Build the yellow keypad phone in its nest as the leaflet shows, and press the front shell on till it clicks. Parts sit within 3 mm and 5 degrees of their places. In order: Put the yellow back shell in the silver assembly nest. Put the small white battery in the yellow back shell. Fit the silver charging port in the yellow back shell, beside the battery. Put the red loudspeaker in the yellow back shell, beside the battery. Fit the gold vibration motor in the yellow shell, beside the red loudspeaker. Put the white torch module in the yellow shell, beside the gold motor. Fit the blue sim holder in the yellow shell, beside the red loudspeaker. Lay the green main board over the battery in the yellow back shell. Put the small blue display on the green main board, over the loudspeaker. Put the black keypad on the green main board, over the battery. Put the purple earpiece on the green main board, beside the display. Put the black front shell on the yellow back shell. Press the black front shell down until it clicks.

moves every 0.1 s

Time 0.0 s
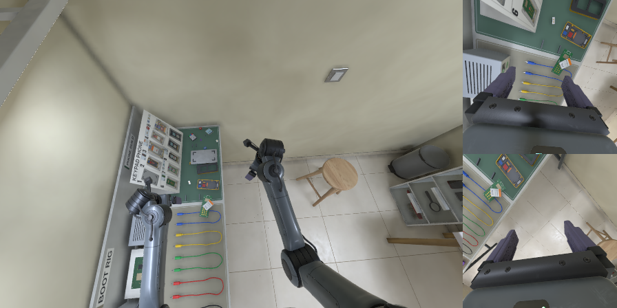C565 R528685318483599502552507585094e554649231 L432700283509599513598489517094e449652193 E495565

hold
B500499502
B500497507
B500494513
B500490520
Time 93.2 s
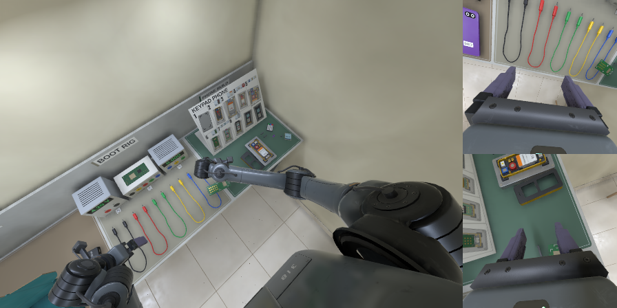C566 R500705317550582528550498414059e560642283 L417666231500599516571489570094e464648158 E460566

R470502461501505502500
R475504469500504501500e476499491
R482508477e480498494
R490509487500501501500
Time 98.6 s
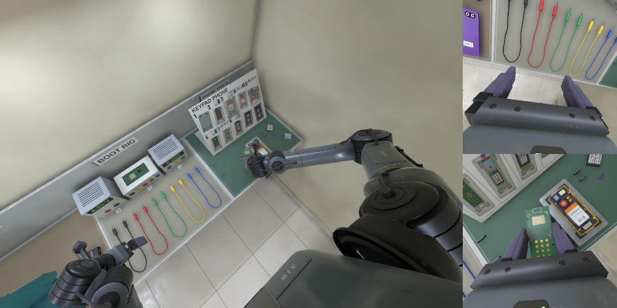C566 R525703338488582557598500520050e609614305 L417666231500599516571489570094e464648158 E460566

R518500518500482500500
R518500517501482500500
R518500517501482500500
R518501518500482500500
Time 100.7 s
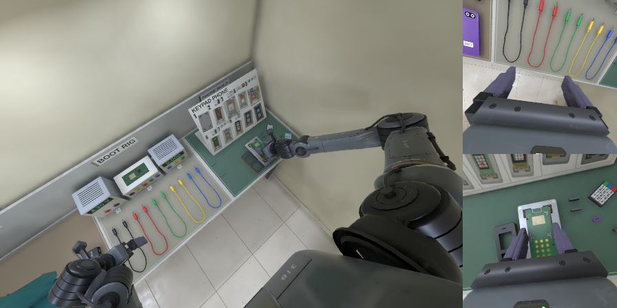C566 R543711354463581545577500564050e620599308 L417666231500599516571489570094e464648158 E460566

R500503499
R501504500
R501504500
R500503500
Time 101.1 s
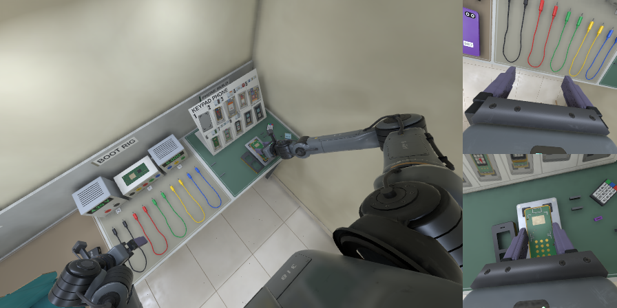C566 R543713354462581545576500565050e619600308 L417666231500599516571489570094e464648158 E460566

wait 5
R500500500500500500503
hold
hold
hold
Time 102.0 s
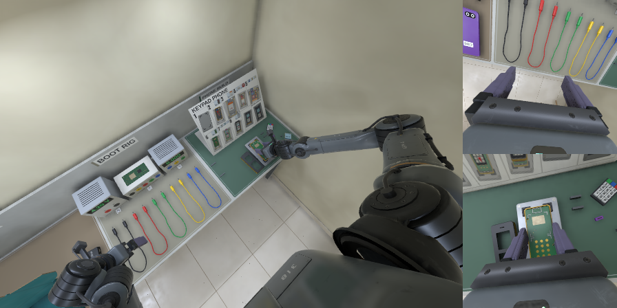C566 R543713354462581545576500565053e619600308 L417666231500599516571489570094e464648158 E460566

hold
hold
hold
R500495500
R500489500
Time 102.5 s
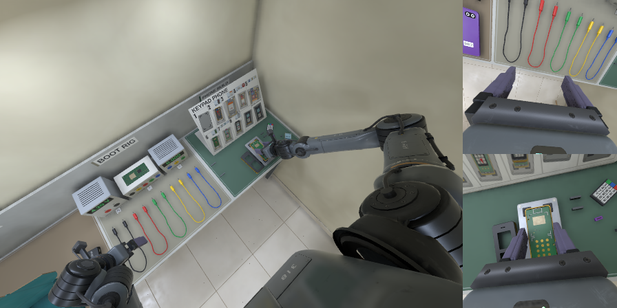C566 R543711354462581545576500565053e619599308 L417666231500599516571489570094e464648158 E460566

R500487501
R500488501
R500493500
hold
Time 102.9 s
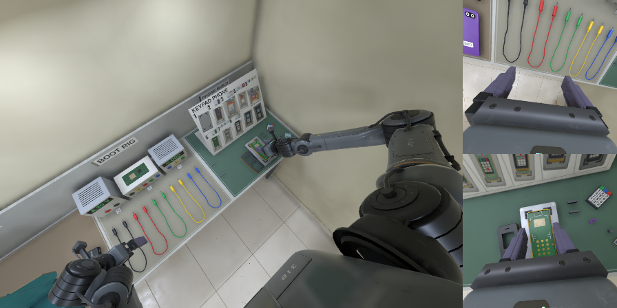C566 R543707354462581545576500565053e621596309 L417666231500599516571489570094e464648158 E460566

hold
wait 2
R503497501500503500500
R507494503500507500500
R511493505500512500500
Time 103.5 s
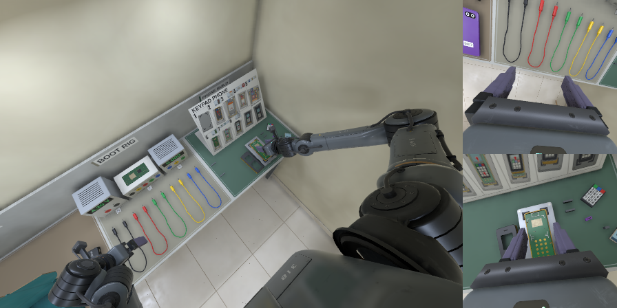C566 R545706355466581548581500559053e622595309 L417666231500599516571489570094e464648158 E460566

R513494506500516500500
R513496506501518501500
R513498506501519500500
R512500505500518500500
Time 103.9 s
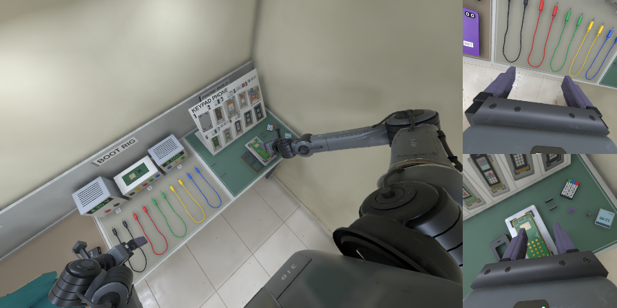C566 R550704357478580555593500538053e622595308 L417666231500599516571489570094e464648158 E460566

R511500506500518500500
R511500506501519500500
R511500505501519500500
R511500504500518500500
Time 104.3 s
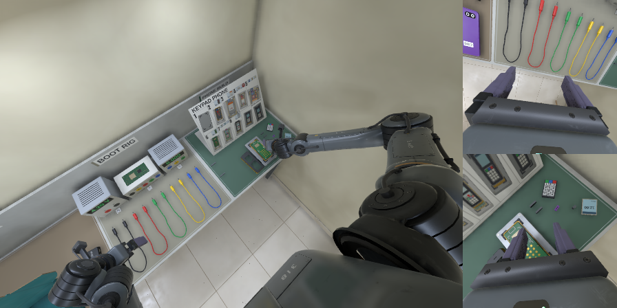C566 R555704360494580560599500510053e621598308 L417666231500599516571489570094e464648158 E460566

R511500505500518500500
R511500506501518500500
R511500505501518499500
R511500505500518499500
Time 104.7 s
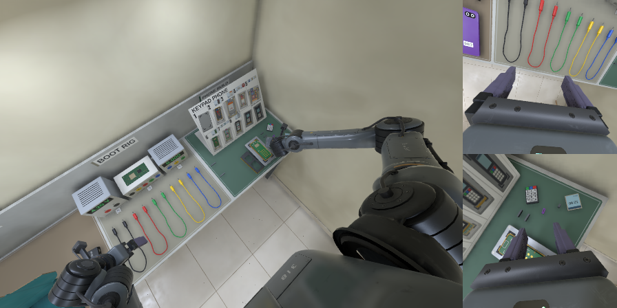C566 R560704362513579559598500479053e619602307 L417666231500599516571489570094e464648158 E460566

R511500505500519500500
R512500505500519500500
R512500505500518500500
R511500505501518499500
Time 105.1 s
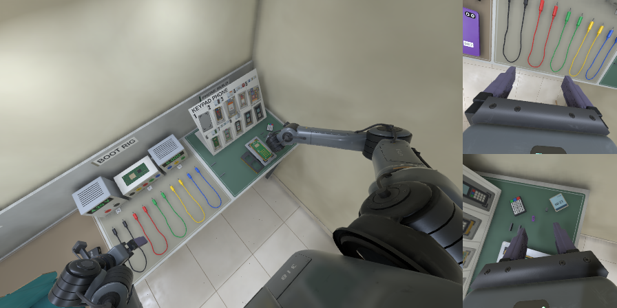C566 R565704364527579555590500456053e615609305 L417666231500599516571489570094e464648158 E460566

R510500505501518499500
R510500505500518500500
R512500506500519500500
R512500506501519499500
